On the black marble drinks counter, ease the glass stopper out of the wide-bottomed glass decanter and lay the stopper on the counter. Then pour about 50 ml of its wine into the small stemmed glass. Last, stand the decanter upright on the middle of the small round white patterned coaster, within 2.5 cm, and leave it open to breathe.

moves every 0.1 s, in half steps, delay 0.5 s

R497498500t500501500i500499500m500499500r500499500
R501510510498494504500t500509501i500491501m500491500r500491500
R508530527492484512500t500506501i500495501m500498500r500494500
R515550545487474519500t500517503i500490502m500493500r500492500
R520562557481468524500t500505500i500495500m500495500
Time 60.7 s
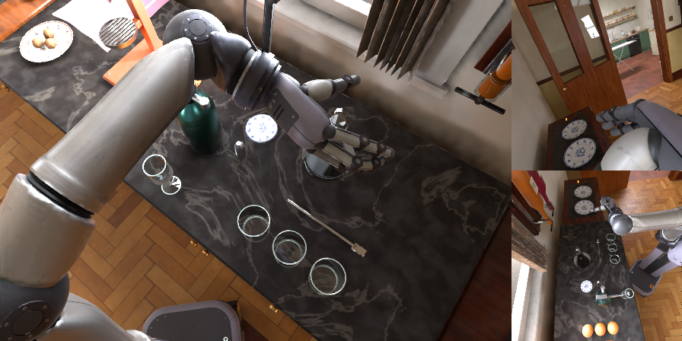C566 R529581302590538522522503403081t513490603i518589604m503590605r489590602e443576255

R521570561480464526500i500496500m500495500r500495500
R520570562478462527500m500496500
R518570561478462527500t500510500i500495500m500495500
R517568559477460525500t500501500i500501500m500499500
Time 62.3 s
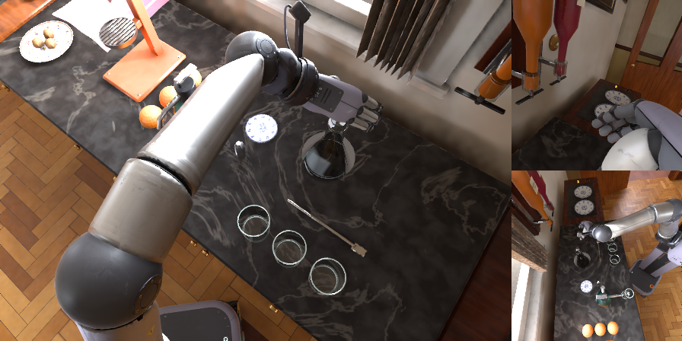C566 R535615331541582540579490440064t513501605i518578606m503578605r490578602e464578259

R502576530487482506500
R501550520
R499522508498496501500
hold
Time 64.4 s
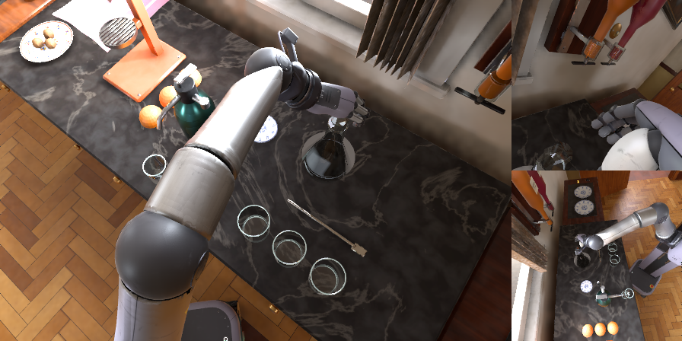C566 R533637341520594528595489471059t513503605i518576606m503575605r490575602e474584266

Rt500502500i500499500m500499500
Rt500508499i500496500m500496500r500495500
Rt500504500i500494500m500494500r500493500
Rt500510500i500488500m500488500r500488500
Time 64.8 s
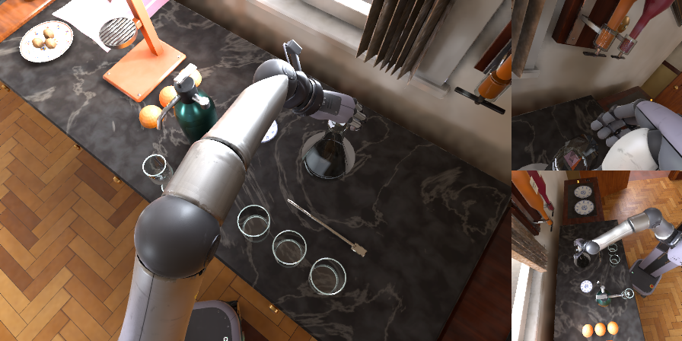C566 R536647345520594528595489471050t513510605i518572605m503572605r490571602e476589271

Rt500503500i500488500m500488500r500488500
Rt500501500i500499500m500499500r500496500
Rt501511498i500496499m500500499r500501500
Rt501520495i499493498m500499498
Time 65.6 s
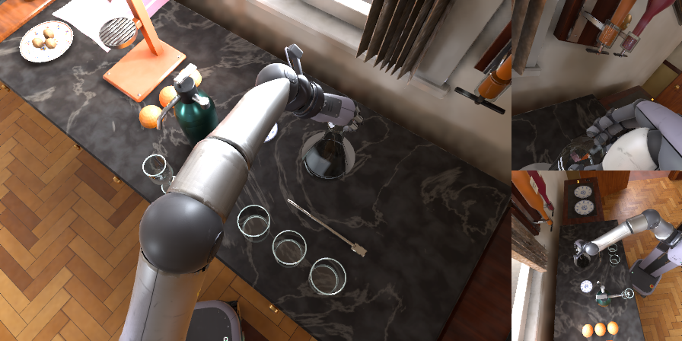C566 R536649345520594528595488471034t513515605i518562606m503562606r490557602e476590272

R497480497
R495472494
R491464489e491486487
R487460485
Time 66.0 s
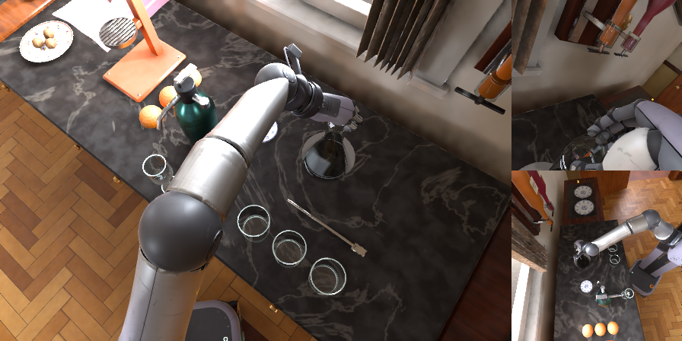C566 R536649345520594528595488471032t513519604i518563605m503564605r490559602e476590272

R490468485
hold
hold
R499496498
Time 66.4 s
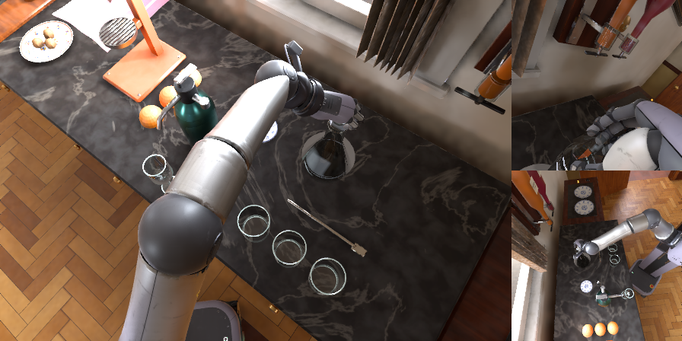C566 R536647345520594528595488471031t513519604i519563605m503564605r490558602e476589271

hold
hold
hold
R531504489500488500500
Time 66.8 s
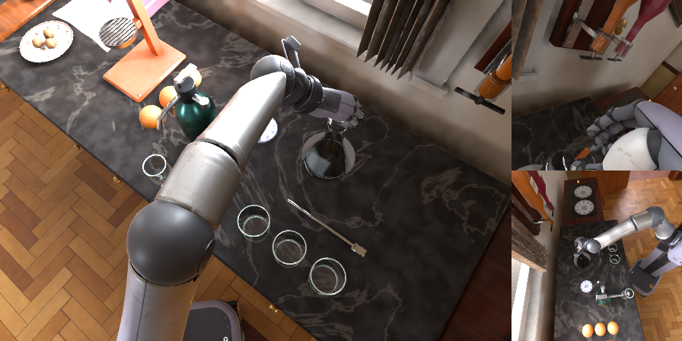C566 R535642343520594528595489471031t513519604i519563605m503564605r490558602e474587269

R565512480500478500500
R601524467500468500500
R619536463500464500500
R622552463502464499500e588530464
R617566467502466499500e586544470
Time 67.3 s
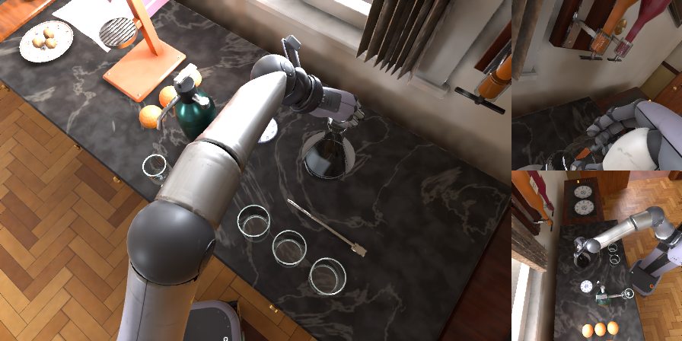C566 R535642343520594528595489471031t513519604i519563605m503564605r490558602e474587269

R605586472500470497500e579556484
R594600477499474498500e573566492
R586612480500478500500
R579618484502484499500
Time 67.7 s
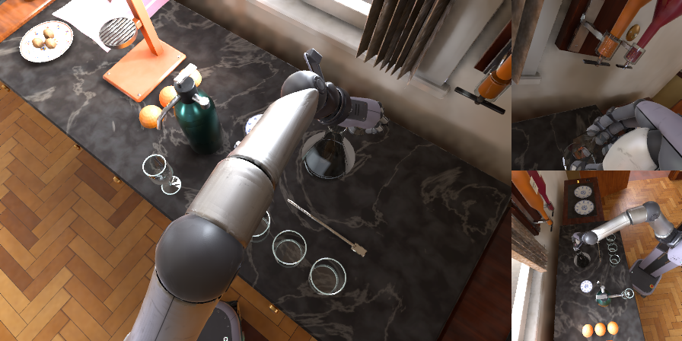C566 R545644341516594530598489483031t513519604i519563605m503564605r490558602e484588264

R573622487502488499500
R566622490502490499500
R554618492
R542608493
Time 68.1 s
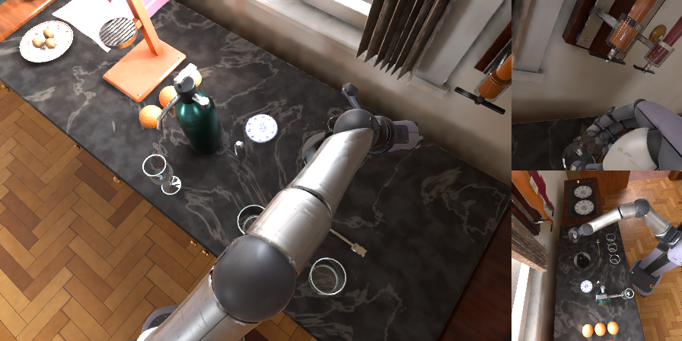C566 R565658336510594532599489503031t513519604i519563605m503564605r490558602e497596260

R526590493502498499500
R514572495
R506556495
R502542496t502515496i498490498m501494498
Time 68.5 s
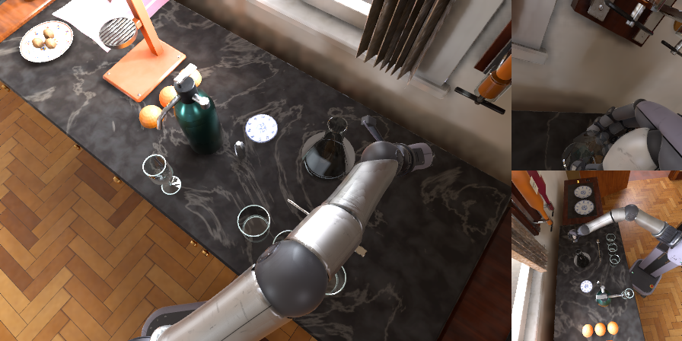C566 R578677334507594533599489511031t513519604i519563605m503564605r490558602e507610262

R499526496t501505499i499497499m500498499
Rt500499500i500501500m500501500r500501500
Rt500498500i501502500m500502500r500503500
Rt500497500i501503500m500503500r500504500
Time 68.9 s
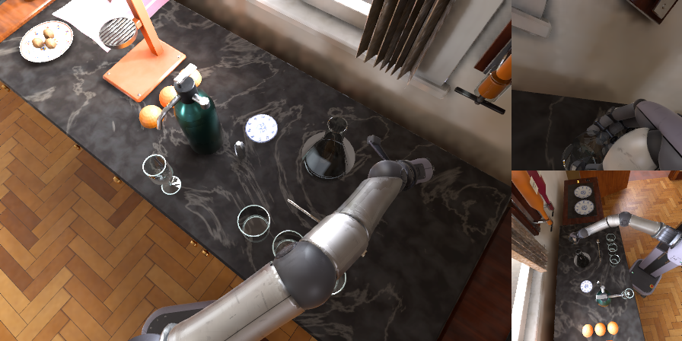C566 R583693333507594533598489513031t513519604i519563605m503564605r490558602e511624264

R497498500t500497500i500504500m500504500r500505500
Rt500493500i500504500m500504500r500509500
Rt500495500i499502500m500501500r500507500
hold
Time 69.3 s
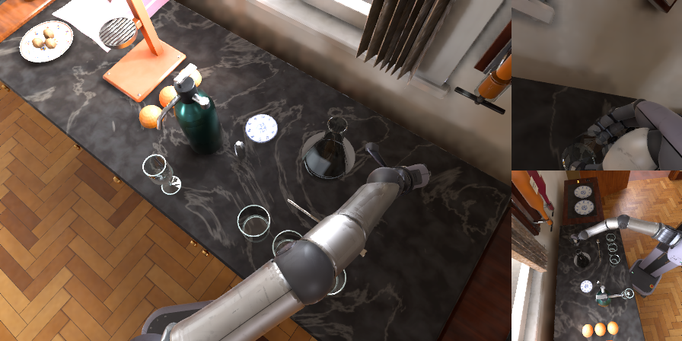C566 R584699333507594533598488513033t513518604i518564605m503565605r490558602e511628265

hold
hold
hold
R495474491t500492500i500508500m501507500r500508500e497476497
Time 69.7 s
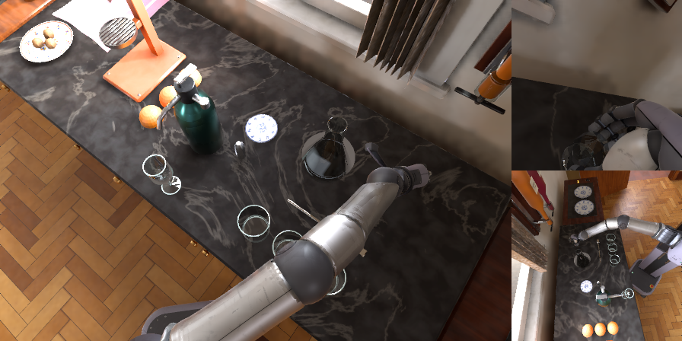C566 R584699333507594534598488513042t513514604i518568605m503569605r490564602e511628265

R491450484t500489500i500510500m501510500r500511500
R482422476506498500500
R471412470515494502500
R458426473527490506500
R450450480536486508500e442420524
R444470488542482511500e433446551
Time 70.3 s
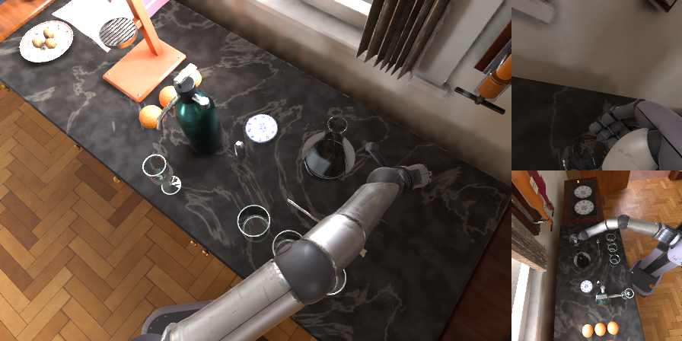C566 R584699333507594533598488513048t513510604i518570605m503570605r490570602e511627265

R442478495543480513500e447466543
R445476498543478513500
R451474498543474513500
R455472497542472514500
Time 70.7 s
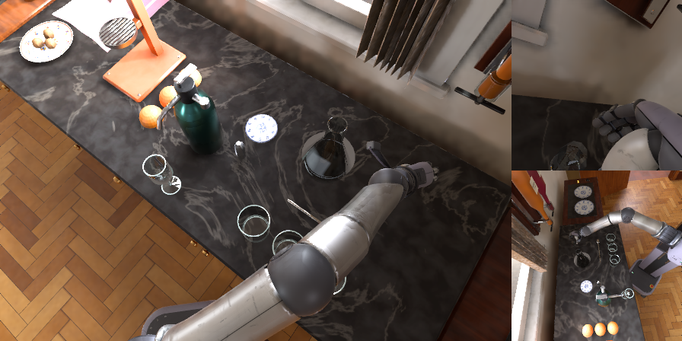C566 R581686330505591540598488515066t512500604i518578605m504578605r490579602e509613261

R455474500541470517500
R453472501540470518500
R450470504537468521500
R449468505535468522500e517508480
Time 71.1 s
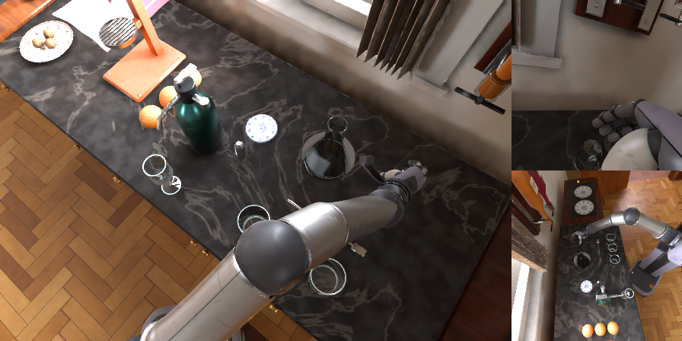C566 R572682329494580560597490523066t513500604i518578605m504579605r490579602e500606267

R443466507532468525500e512510492
R438464511531468526500e510510496
R432464519528468529500
R428466531525472526500
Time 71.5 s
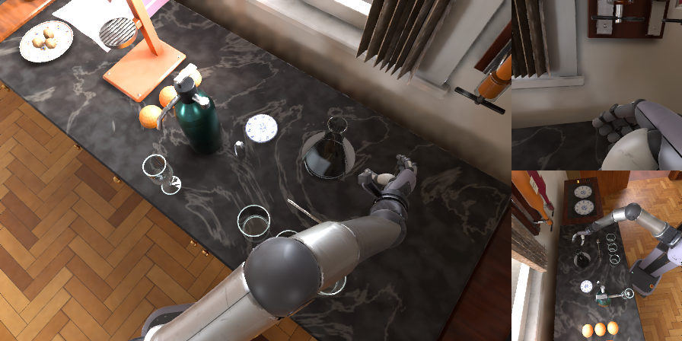C566 R564677329477564574593492536066t513500604i518578605m504579605r490579602e504604261

R431472539520476523500
R447480533513484515500
hold
hold
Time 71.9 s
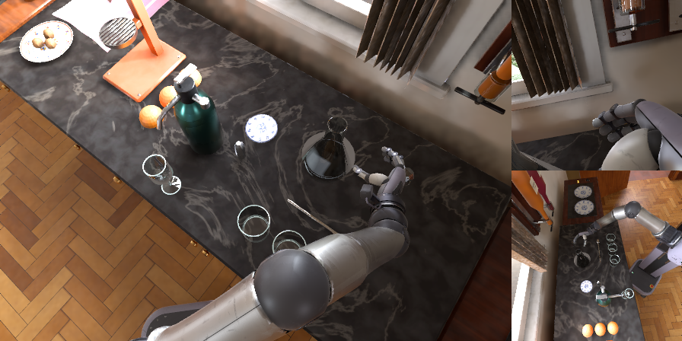C566 R555672331457545578586495550066t513500604i518578605m504579605r490579602e506605258

hold
hold
R477504525t500503500i500497500m500497500r500497500
R458510550t500506500m500498500
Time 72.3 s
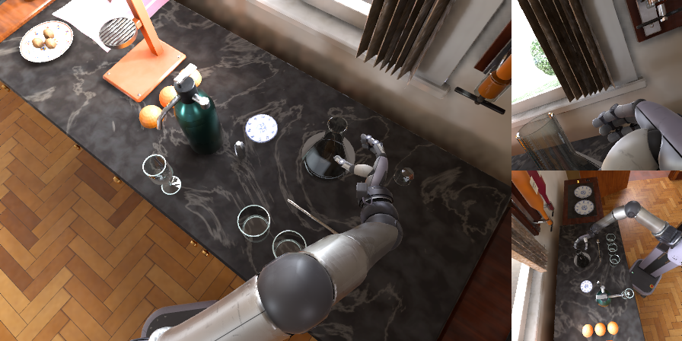C566 R544667336442529576579499561066t513500604i518578605m504579605r490579602e507606257

R444512567t500503500m500497500
R443512568t500508500i500496500m500498500r500493500
R451510559t500504500m500497500r500497500
R460508545t500505500i500495500m500493500r500494500
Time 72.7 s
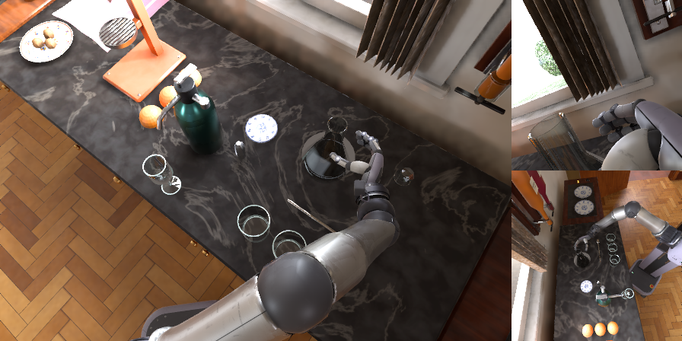C566 R543666337440527575578500562066t513500604i518578605m504579605r490579602e507606257

R474504528t500505500i500495500m500495500r500495500
Rt500505500i500495500m500495500
Ri500495500m500495500r500496500
Rt500510499i500495500m500497500r500495500
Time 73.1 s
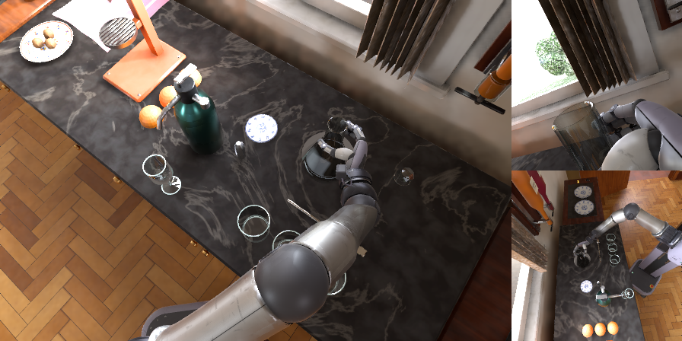C566 R535668347440527575578500562056t513506604i518574605m504575605r490574602e506607260

Rt500502500i500497500m500497500r500497500
Rt500503500i500495500m499495500r500495500
Rt500502501i500495500r500495500
Ri500495500m500495500r500494500
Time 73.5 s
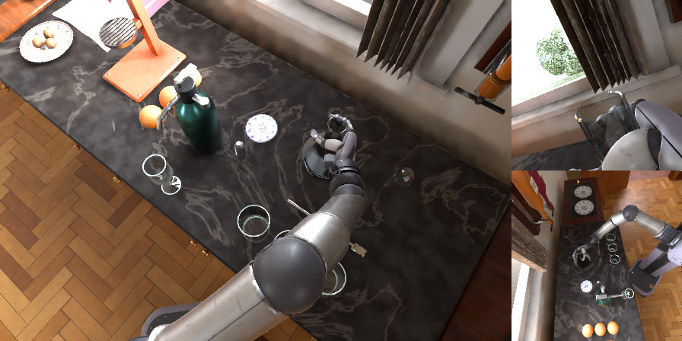C566 R531669351440528575578500562046t513511604i518569605m504570605r490569602e506608262

Rt500504500i500501500m500495500r500494500
Rt500505500m500495500r500494500
Rt500505500m500495500r500494500
Rt500504500m500495500r500494500
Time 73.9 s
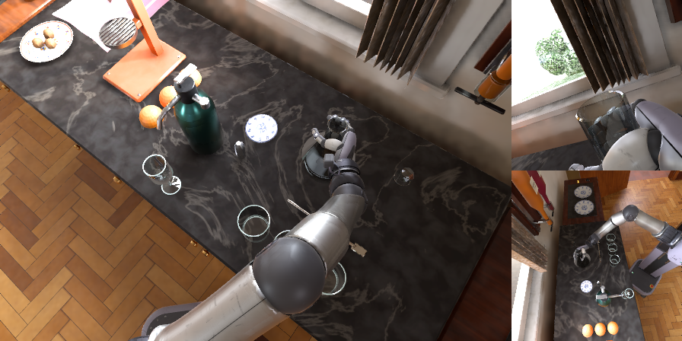C566 R531669352440528575578500562035t513516604i518563605m503564605r490564602e505608262

Rt500504500m500495500r500500499
Rt500504500m500495500
Rt500499500m500495500
Rm500495500
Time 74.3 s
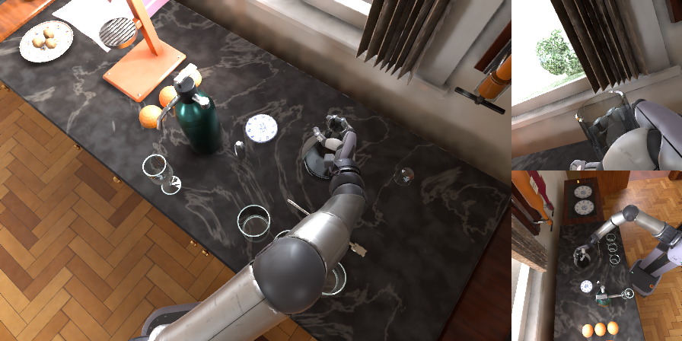C566 R531669352440528575578500563027t513521605i518563605m503558605r490556603e505608262

Rm500495500
Rm500495500r500501500
Rm500495500
Rm500495500
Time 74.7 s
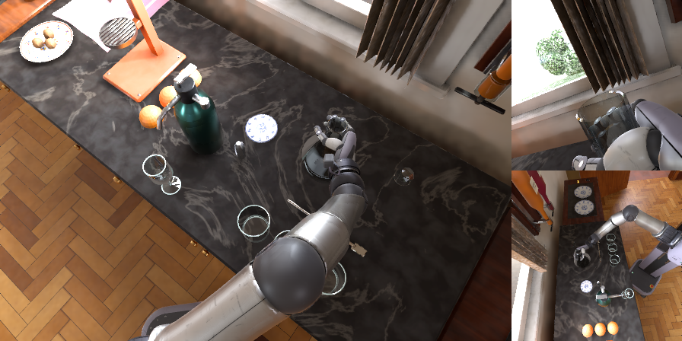C566 R531669352440528575578500563021t513525605i518563605m503553605r490556602e505608262

Rt501514496i500493499m500497498r500499500
Rt502526490i500486497m501495496r500497500
Rt504532485i500482495m501493495r500496499
Rt503523489m501492496r500495499
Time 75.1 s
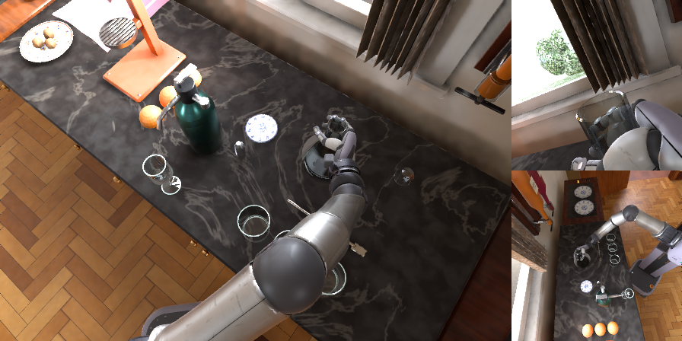C566 R531669352440528575578500563020t513523605i518563605m503547605r490556602e505608262

Rt502519491m500492496r500494498
Rt501518492i499495499m500493497
Rr500495499
Rt502520491m501495498
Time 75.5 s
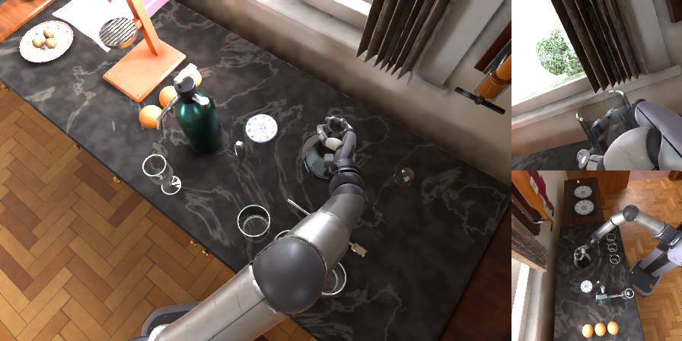C566 R531669352440528575578500563007t513531602i518558604m503543604r490556602e505608262

hold
hold
hold
Re509504489
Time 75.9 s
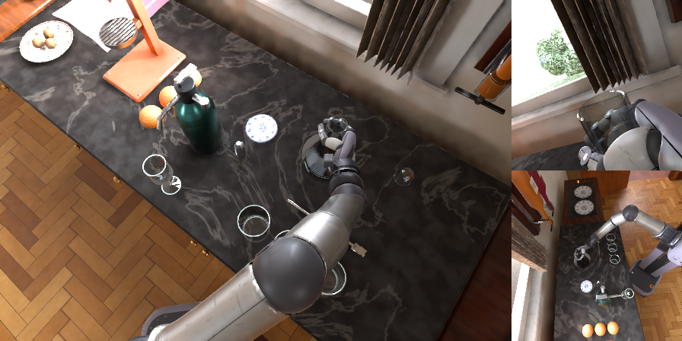C566 R531669352440527575578500562000t514534601i517550602m503540602r490553601e505608262

Rt501521490m500496498r500495498e519508476
R496488501
R490470506498502501500e503486479
R476450515492506499500e481460490
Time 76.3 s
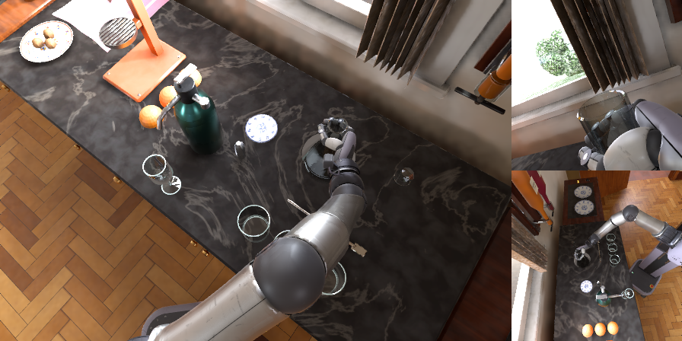C566 R531669352440527575578500562000t514534601i517551602m504540602r490553601e506608262

R458434528481510493500
R444428533467514486500
R435438535459516483500t503520491
R434450534453518483500
